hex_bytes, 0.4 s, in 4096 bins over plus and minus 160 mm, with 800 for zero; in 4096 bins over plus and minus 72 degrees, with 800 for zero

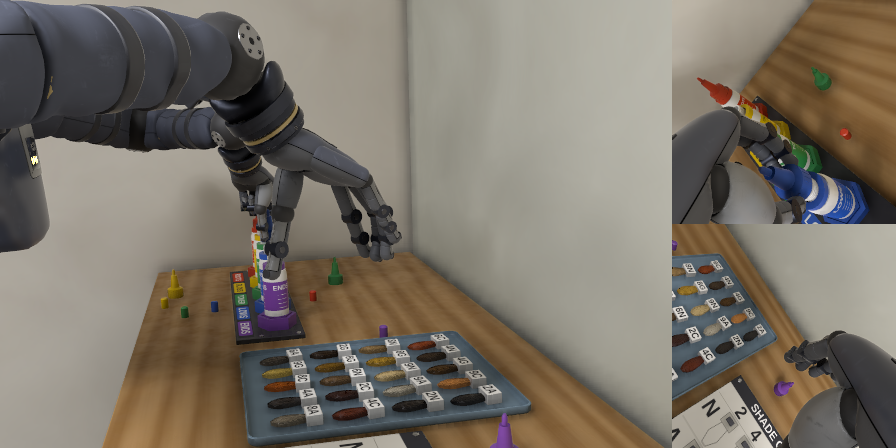R -20 158 684, 0 100 0, 81 0 59, 96, tips 15 -12 123, 21 106 124, 4 106 125, -13 107 122, -28 104 102. L -136 238 1259, 0 100 0, -19 0 -98, 23, tips 14 -28 124, 24 -66 125, 6 -65 125, -10 -42 56, -22 -42 51. Base. Camera 395, -1 18 98, 100 5 0

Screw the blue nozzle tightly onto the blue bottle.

8008008008008008000008008008008008008008008008008008008008008008008067FB87A800800800EB5800800800800800800800800800800800800800800800800800800
